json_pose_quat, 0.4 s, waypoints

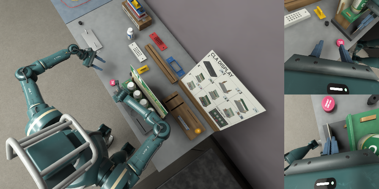R 422 110 898, 11 35 -93, 95 -32 0, 2. L 507 326 959, 26 -71 -65, -94 -34 -1, 52. Base. Camera 259 -211 2005, 22 17 -96, 59 -81 -1
{"right": {"position": [0.422, 0.110, 0.898], "rotation": [0.109, -0.797, -0.574, -0.151], "gripper": 0.002}, "left": {"position": [0.507, 0.326, 0.959], "rotation": [0.237, 0.744, -0.523, 0.342], "gripper": 0.052}, "base": [0.000, 0.000, 0.000]}

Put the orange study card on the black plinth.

{"right": {"position": [0.422, 0.110, 0.899], "rotation": [0.108, -0.798, -0.574, -0.150], "gripper": 0.022}}
